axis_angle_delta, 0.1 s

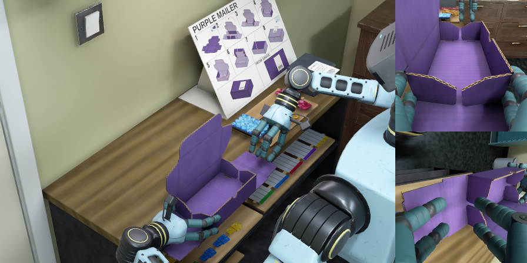R 452 -122 861, -6 70 -71, -6 71 70, 32, tips 19 -25 131, 19 23 131, -19 23 131, -19 -23 131. L 444 146 830, 9 -95 -30, -100 -9 0, 112, tips 18 61 131, 19 -67 130, -19 -66 131, -19 62 133. Base. Camera -275 907 1879, 54 -58 -61, -73 -69 1

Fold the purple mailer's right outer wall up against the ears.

right position: -2.0 -2.8 2.0; rotation: 0.98 0.15 0.09 3.1; gripper: 3.5; thumb: 0.0 0.0 0.0; index: 0.0 0.2 0.0; middle: 0.0 0.2 0.0; ring: 0.0 -0.1 0.0
left position: -0.1 -0.2 -0.2; rotation: -0.65 0.55 -0.52 0.4; gripper: 9.7; thumb: 0.0 -1.7 0.3; index: 0.0 2.4 0.6; middle: 0.0 4.6 0.4; ring: 0.0 -4.1 0.3
base: 0.0 0.0 0.0
